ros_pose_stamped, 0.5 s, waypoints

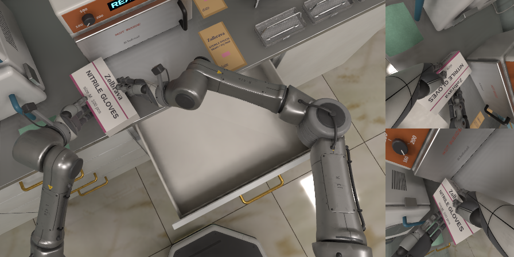R 729 8 996, 3 99 -15, 69 -13 -71, 43, tips 30 104 101, 28 158 101, 5 170 104, -20 159 102. L 757 33 1010, 24 -95 -21, -39 -30 87, 42, tips 30 -104 101, 29 -156 104, 5 -169 106, -19 -159 103. Camera 387 -62 1884, 20 -10 -97, -45 -89 0
right_pose: {position: {x: 0.7288, y: 0.0083, z: 0.9957}, orientation: {x: -0.708, y: -0.274, z: -0.255, w: 0.599}}
right_gripper: {position: 0.0434}
right_thumb: {thumb_x: 0.0304, thumb_y: 0.1042, thumb_z: 0.1008}
right_index: {index_x: 0.0283, index_y: 0.1575, index_z: 0.1012}
right_middle: {middle_x: 0.0045, middle_y: 0.1702, middle_z: 0.1039}
right_ring: {ring_x: -0.0198, ring_y: 0.1591, ring_z: 0.1018}
left_pose: {position: {x: 0.7572, y: 0.0331, z: 1.0103}, orientation: {x: 0.774, y: -0.086, z: 0.221, w: 0.587}}
left_gripper: {position: 0.0419}
left_thumb: {thumb_x: 0.0304, thumb_y: -0.1043, thumb_z: 0.1007}
left_index: {index_x: 0.0287, index_y: -0.1558, index_z: 0.1039}
left_middle: {middle_x: 0.0051, middle_y: -0.1691, middle_z: 0.1061}
left_ring: {ring_x: -0.0191, ring_y: -0.1585, ring_z: 0.1026}

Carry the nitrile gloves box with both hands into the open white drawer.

right_pose: {position: {x: 0.6900, y: 0.0134, z: 1.0295}, orientation: {x: -0.698, y: -0.279, z: -0.251, w: 0.610}}
right_gripper: {position: 0.0275}
right_thumb: {thumb_x: 0.0301, thumb_y: 0.1035, thumb_z: 0.1014}
right_index: {index_x: 0.0295, index_y: 0.1528, index_z: 0.1066}
right_middle: {middle_x: 0.0042, middle_y: 0.1624, middle_z: 0.1137}
right_ring: {ring_x: -0.0181, ring_y: 0.1547, ring_z: 0.1076}
left_pose: {position: {x: 0.7195, y: 0.0277, z: 1.0444}, orientation: {x: 0.764, y: -0.086, z: 0.221, w: 0.600}}
left_gripper: {position: 0.0384}
left_thumb: {thumb_x: 0.0303, thumb_y: -0.1043, thumb_z: 0.1008}
left_index: {index_x: 0.0298, index_y: -0.1561, index_z: 0.1015}
left_middle: {middle_x: 0.0040, middle_y: -0.1631, middle_z: 0.1121}
left_ring: {ring_x: -0.0191, ring_y: -0.1549, ring_z: 0.1071}
